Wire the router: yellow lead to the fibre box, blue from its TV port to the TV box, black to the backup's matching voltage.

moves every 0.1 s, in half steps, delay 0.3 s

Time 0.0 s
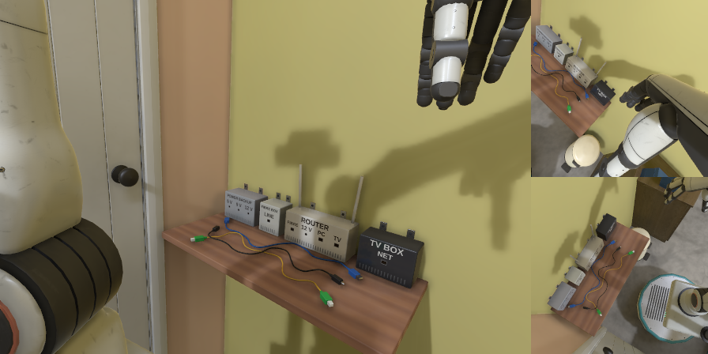C513 R550490334500600500544499590136t521485675i530648677m506649678r482650673l460647646e443458316

hold
Ri499500500m500498500
Ri497500500m500473498r500485502l500497502
Ri494500500m501437479r501441491l502469509
Ri493500499m502424446r502417458l509424494
Rm503446440r503431425l510415454
Rm502478458r502470435l506447436
Rm501495484r501495467l501486451
Rm500498491r501500492l500500482
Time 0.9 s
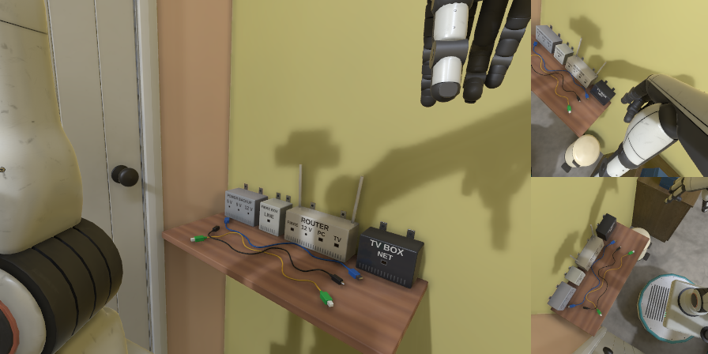C513 R550491334500600500544499590110t521484675i524647677m507583653r483587660l464607655e443458316

Rm500500493r501500497l501500496
Rl501500497 B501505500
B504517500
R496498503l501501498 B508532500
Rl501501498 B512545500
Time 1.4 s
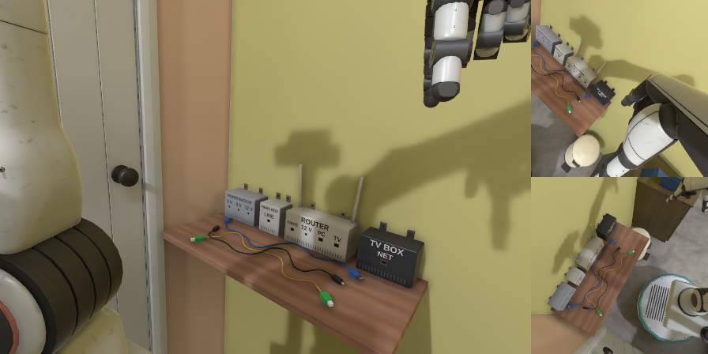C513 R550490334501600500544499590097t521484675i522643678m509561607r486557595l469554589e443458316

B513550501
Rl500501499 B512548501
B510539500
B506525500
B502509500
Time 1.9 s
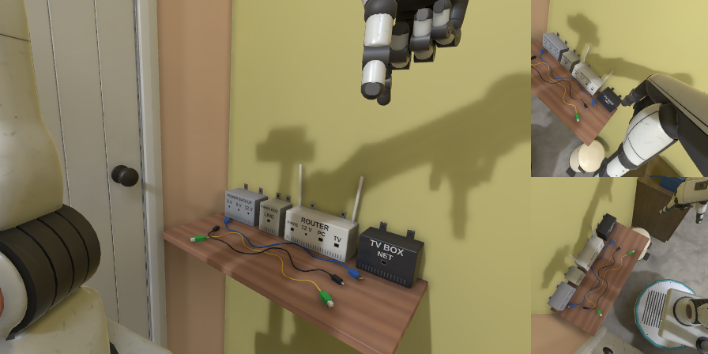C513 R535490347500600501544499590097t521484675i522643678m509562605r486557594l470555585e428458328

hold
hold
hold
hold
hold
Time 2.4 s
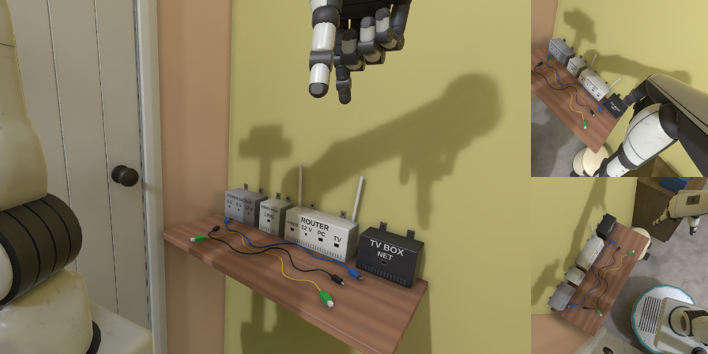C513 R526490354501600500544500590097t521484675i522643678m509562605r486557594l470556585e419458336

hold
R498502502498500500500i500501500
R493510515492502499500t500506501i500496500
R485522531483506497500t500511501i500490500
R476534547474508492500t500514501i500488500
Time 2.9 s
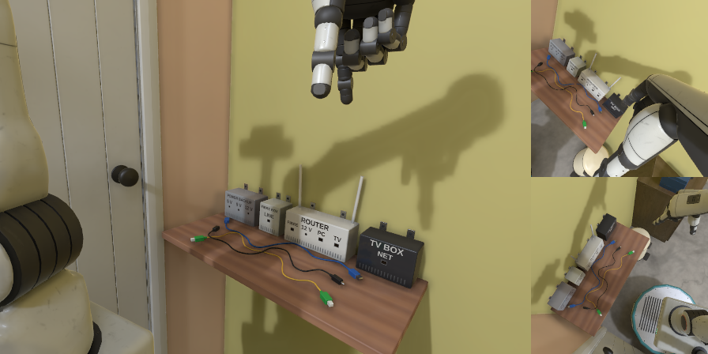C513 R526490354500600500544499590097t521484675i522643678m509562605r486557594l470556585e419458336

R469544558470506489500t500513500i500489499
R466548563471504483500t500513500i500488500
R464548563476502478500t500513500i500488500
R464548559481500475500t500513500i500487499
R475534541491498481500t500512500i500488493
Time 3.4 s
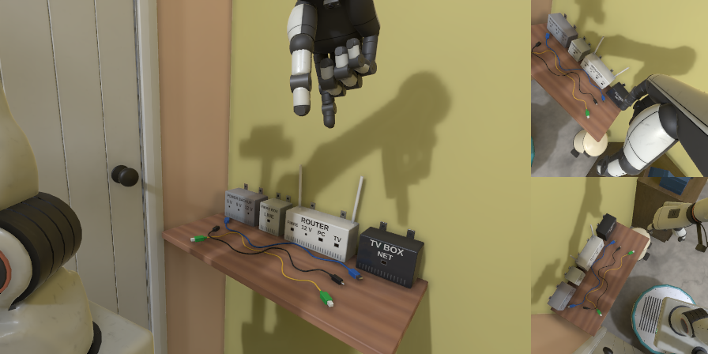C513 R521499364505598479549516586072t522502677i522628678m509562605r486557594l470556585e410459334

Rt500509498i500488486
R500500500502498498500t500509492i502488481
Rt501510484i502490486
R500500500502500500500t500507486i501490493
Rt500504490i501492499
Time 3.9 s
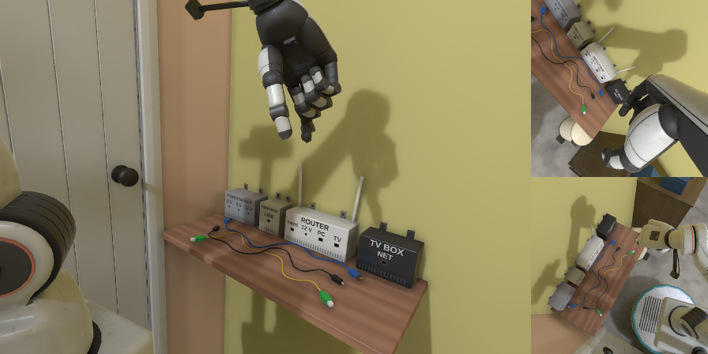C513 R516507373519593468552518584042t522520675i522605667m509562605r486557594l470556585e399462325

Rt501507492
Rt502511495
Rt502510497
Rt499498502i500497499l500500499
Rt500504497i501490496m500500497r500500497l500500497
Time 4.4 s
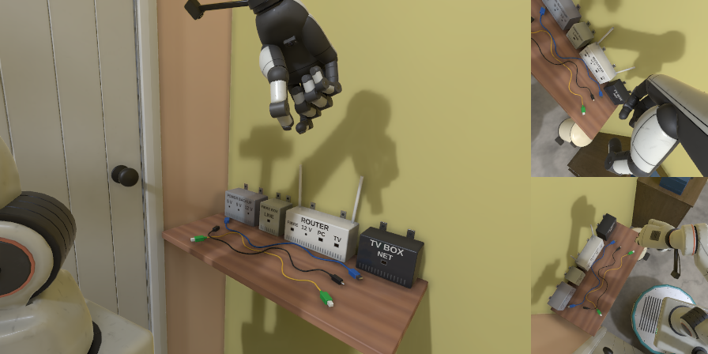C513 R516507373519593469552518584023t523533656i525592657m509562605r486557594l470556585e398462325

R500506510500498500500t501502499i499500500m500500501r499500500l501500500
R500516535502496500500t501507497i500497499m500500499r500500499l500500499
R500526559504494499500t500501501i499505502m500501502r500500502l500500501
R499536577504492499500t500500501l500500501
R495542590506492499500
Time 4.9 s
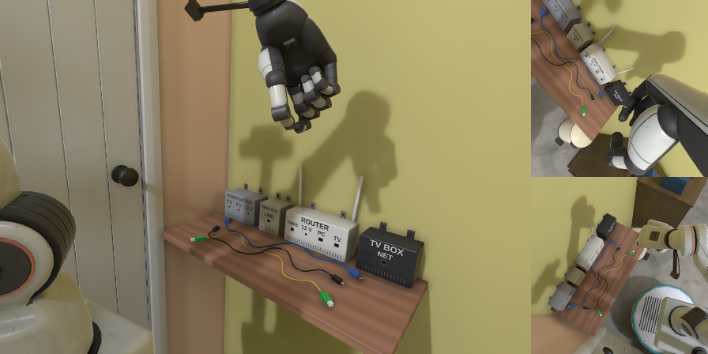C513 R516508374519593469551517584012t524541654i525587655m509561603r486557592l470556583e398462325

R488546595508492501500m500500501
R481546592508492501500
R475548592508492499500
R471548590508492499500
R465550589510492500500
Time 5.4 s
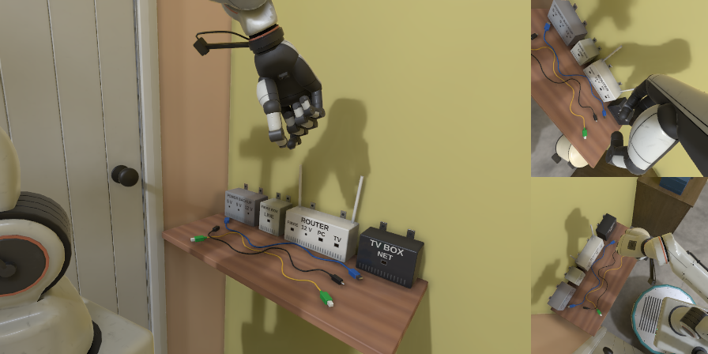C513 R514519398521594474545515588014t524542655i524592657m509562605r486557594l470556585e406460324

R460552586510494500500
R455554581510494498500
R450554578510492498500
R446554574510492498500
R443556571512494500500
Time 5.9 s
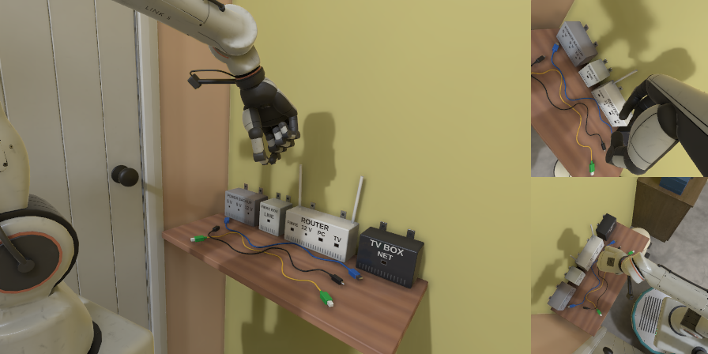C513 R505533422522595480540510591014t524542655i524592657m509562606r486557594l470556585e415458325

R438558565512494500500
R435560560512492498500
R433562556514492498500
R432562552518490497500
R434560542520490499500
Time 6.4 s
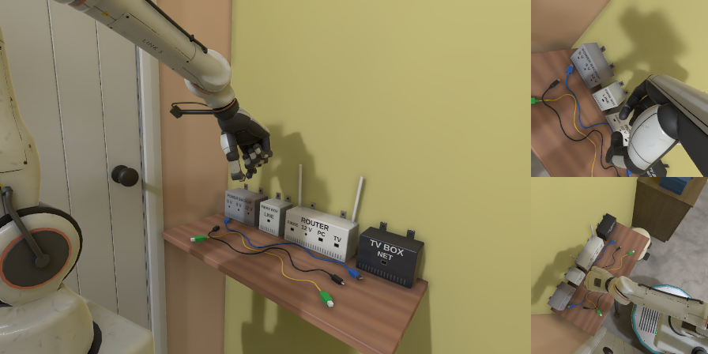C513 R492547440524596487535503594014t524542655i524592657m509562606r486557594l470556585e420458329

R439556533518488501500
R457540520514488502500
R473528511513490502500
R481522505513490504500
R483520505511490504500
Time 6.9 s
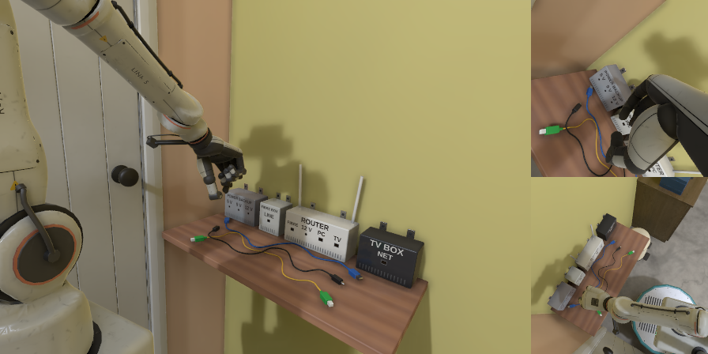C513 R474564455527596503525489596014t524542655i524592657m509562606r486557594l470556585e423458333

R483520507509490505500
R483518507509490505500
R488516502507490505500
R492514499503490508500
R493514497501488508500e504500511
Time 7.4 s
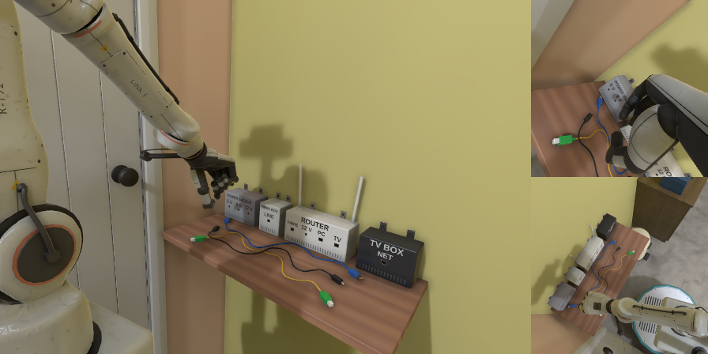C513 R468570458524596515517481597014t524542655i524592657m509562606r486557594l470556585e423457334

R496512499501488508500
R493510497502488510500
R496504501500482514500
R498516502497478517500
R501520504493476519500
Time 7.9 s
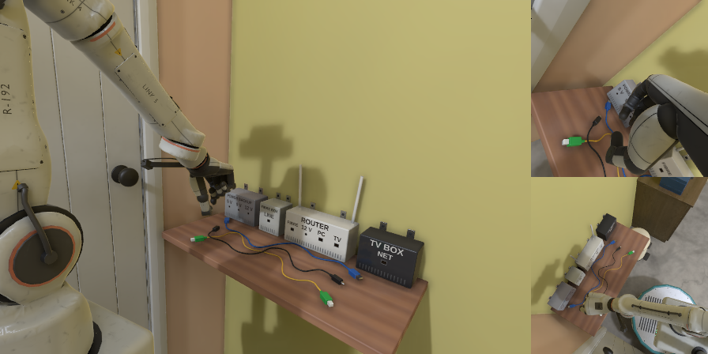C513 R466574459519596519510479597014t524542655i524592657m509562606r486557594l470556585e424458337

R505520503490476522500
R507520503486476525500
R507518503484476525500
R505520505484476523500
R503520506484476523500
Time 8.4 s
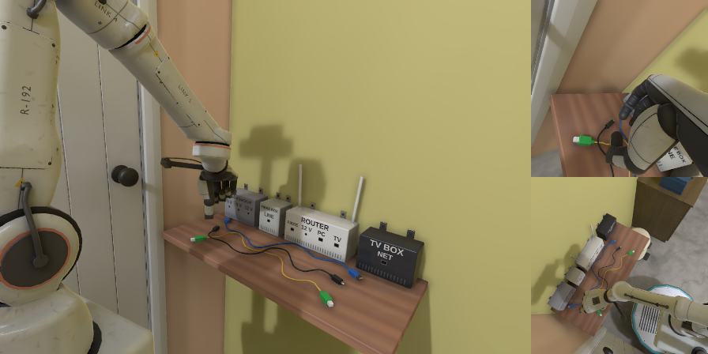C513 R465579459497599515491484598014t524542655i524592657m509562606r486557594l470556585e430458346

R503520504485476521500
R503518504487478518500
R501516504487480518500
R498516502488482514500
R498514502492486512500
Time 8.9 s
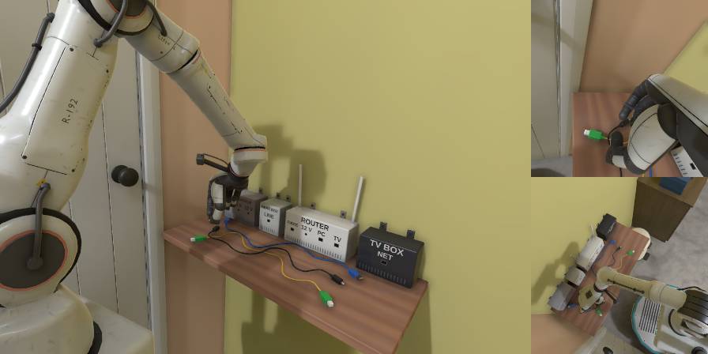C513 R465585460476597497470496595014t524542655i524592657m509562606r486557594l470556585e444465363

R498508500495490509500
R500504500497494505500
hold
hold
hold
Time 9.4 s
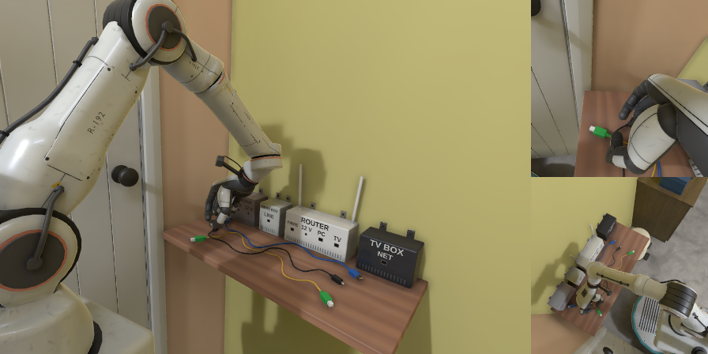C513 R464588460467593485457500590014t524542655i524592657m509562606r486557594l470556585e453472374

hold
hold
R498498498
hold
R500496498
hold
R500498498
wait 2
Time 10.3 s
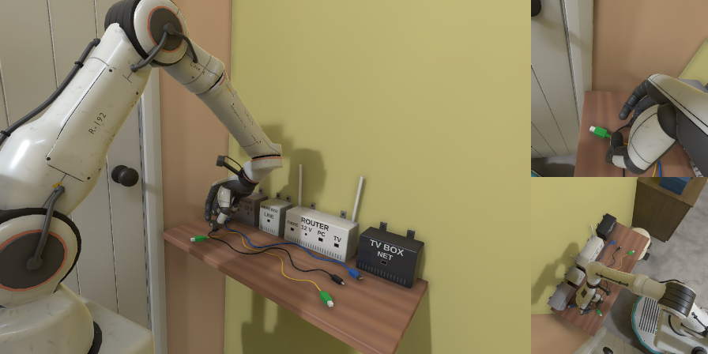C513 R464588460466593484456500590014t524542655i524592657m509562606r486557594l470556585e453473375

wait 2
R491510493
R482520487
R477524486
R480522487
R482520489
R486516490
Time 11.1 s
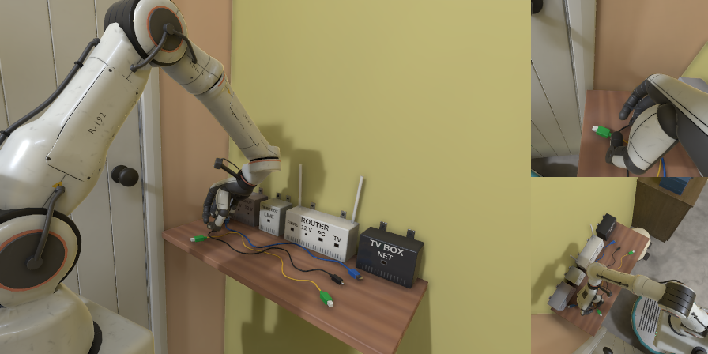C513 R462590459466593483456500590014t524542655i524592657m509562606r486557594l470556585e453473375

R493512493
R495510495
hold
hold
R500498498
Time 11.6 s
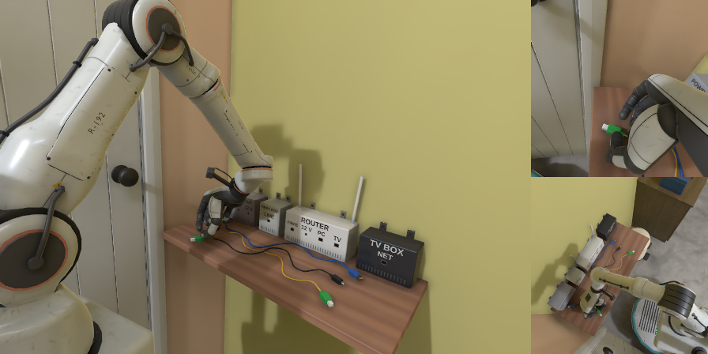C513 R458596457466593484456500590014t524542655i524592657m509562606r486557594l470556585e453473376

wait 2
R500502498
R500508498
R500510498
R500510498
R500510498
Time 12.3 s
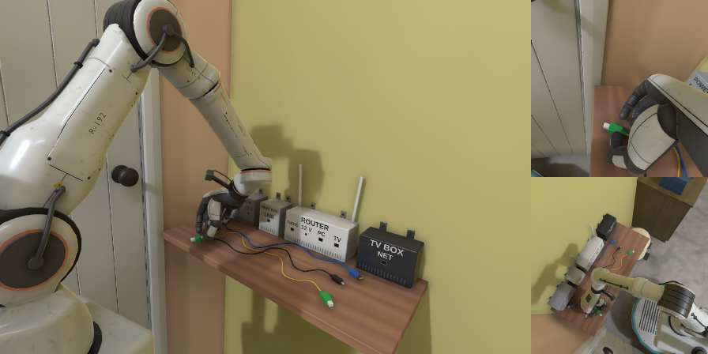C513 R457598457466593484456500590014t524542655i524592657m509562606r486557594l470556585e453473376

R500510498
R500508498
R500498498
hold
hold
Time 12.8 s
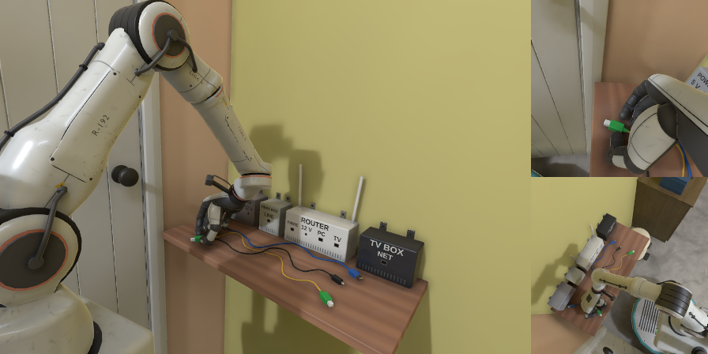C513 R457601457466593484456500590014t524542655i525591656m509562606r486557594l470556585e454474378

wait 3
R500500498t500502500i500499500
R500502498t500505500i501495500
Rt500505500
R499502496i501495500
Rt500502500i500495500
Ri500495500
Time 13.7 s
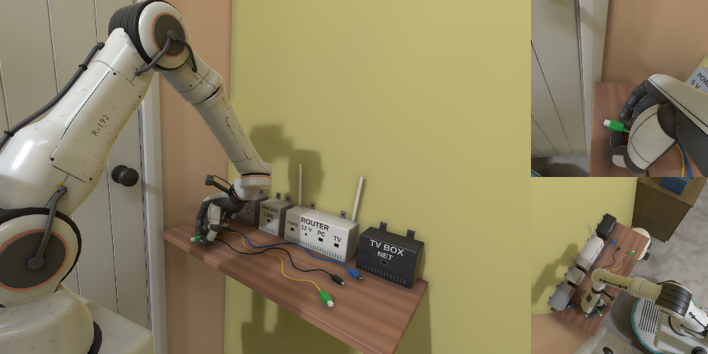C513 R457601457466593484456500590011t525544655i525590656m509562606r486557594l470556585e454474378

Rt499502500i500495500
Rt500500499i500499499
Rt501509496i502491495m500500497r500500497l501500497
Rt502517492i503484491m500499495r500500496l501500496
Rt503521490i504480489r500500496
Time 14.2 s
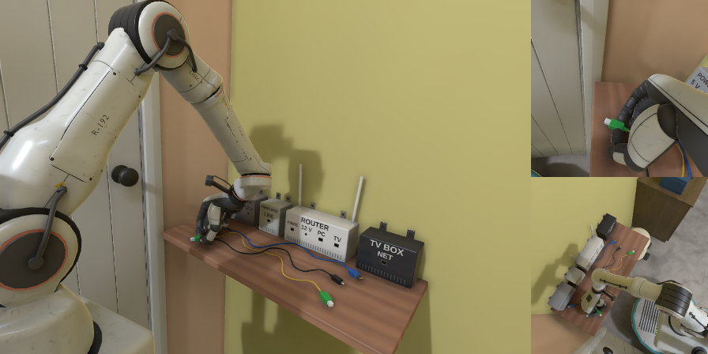C513 R457601457466593484456500590004t525547655i526583657m509562606r486557594l470556585e454474377

R500500498m500500495r500500496l501501496
Rt502520491i504481490m500500495r500500496
Rt502522490i504479489r500500496l501501497
Rt502522489i504479488m500500496r500501496l500501497
Rm500500496r500501496l500501497
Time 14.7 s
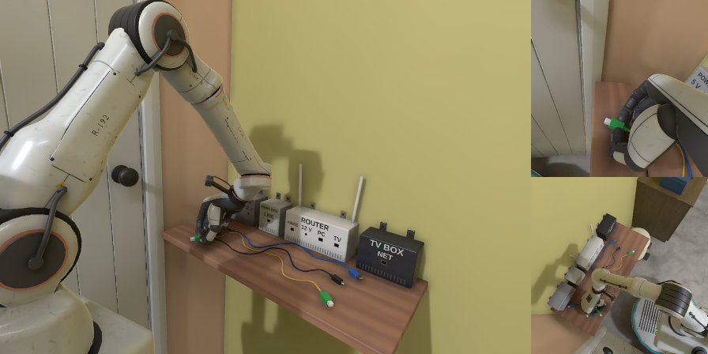C513 R457601457466593484456500590002t525549654i526582656m509561600r486557589l470556580e454474378

Rt503522489m500500496r499501496l500501497
Ri502479487m500501496r499501497l500501497
hold
R509484503m500502498r500502498l500501498
R521464506
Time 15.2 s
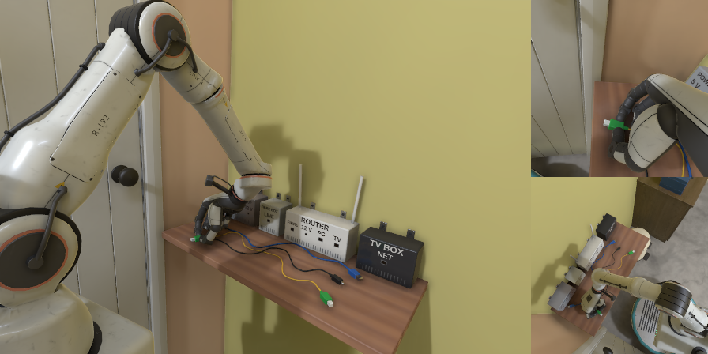C513 R458601457466593484456500590001t524549654i528581657m509562593r486558583l470558575e454474378

R532454509502508502500i504479487m500501499r500502499
R536458508504516501500t503517492i503483490m500501498r499502498l500501499
R529472505506524501500t503513495i502487493m500501497l500501498
R520484501506532501500t503510496i502490495r499502498
R518490499508536501500t503512494i503488493m500499500l501500500
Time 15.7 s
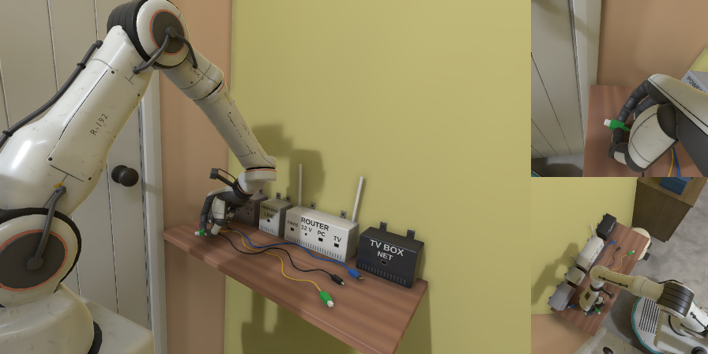C513 R460596458466593484457500590002t524549654i526582657m509564590r486560580l469559572e454473376

R518490497508536501500t503515493i503486492m500500501r500501500
R518492497509536503500t502517492i503483490r500500501
R516492499509538503500t503520491i503481489m500500501l500499501
R518494499508538501500t502523489i504478487
R518494499508536501500
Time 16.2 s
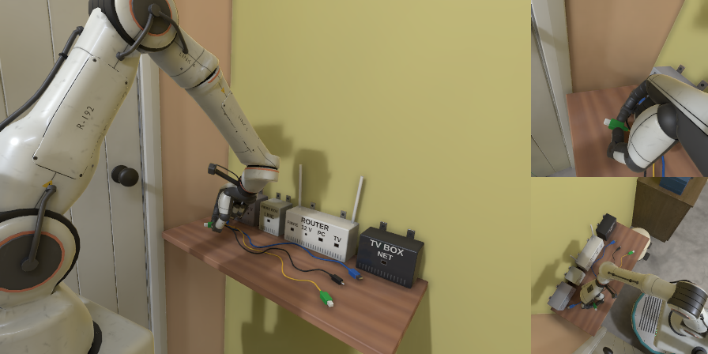C513 R468590460462593502487493599003t525549654i527581656m509564588r485562578l469560571e451468367

R518496499508536501500t502524488
R518496499508536501500t503523488i503477486
R518496499508536501500
R518496499508536501500
R516496497508536501500
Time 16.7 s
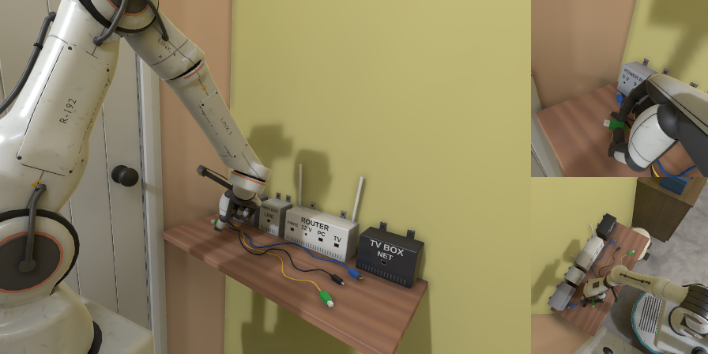C513 R473589461464591522522485596002t523550654i528582657m509564588r486562579l468559572e446464361

R515498495508536501500
R515498495508538501500
R517498495506538501500
R515498495506536501500
R515498495508534501500
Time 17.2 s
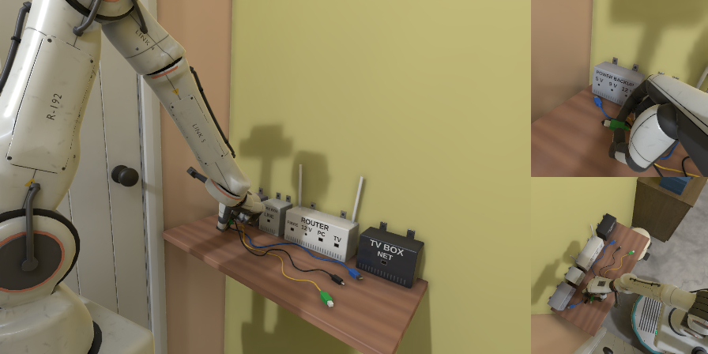C513 R479588462473587540553479582002t523550654i527582657m509564588r486562579l468559572e441462356

R513498494504534501500
R510498496500534502500
R508498499496534503500
R508498499497532505500
R506496499497530505500
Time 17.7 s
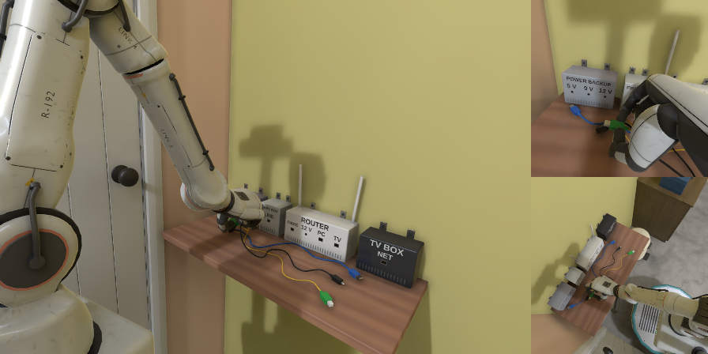C513 R484588461486584552576476560002t523550654i527582657m509564588r486562579l468559572e437461355

R508496497497528505500
R508496497497528505500
R508498499496530503500
R508498497494532503500
R508498497495532505500
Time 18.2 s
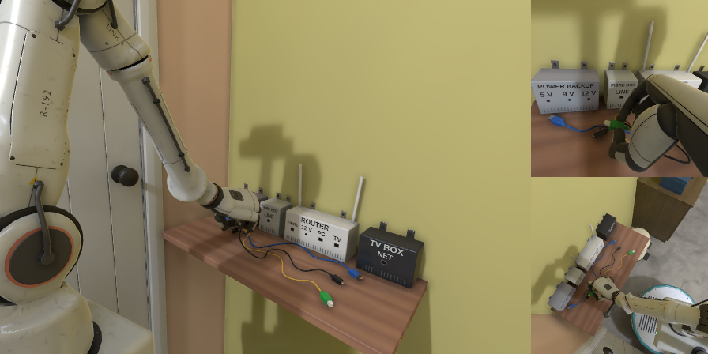C513 R486588460497585553592482535002t523550654i527582657m509564588r486562579l468559572e433460354

R508498497495534507500
R510500496495536507500
R509500494495538507500
R509498494495538505500
R509498494495536505500
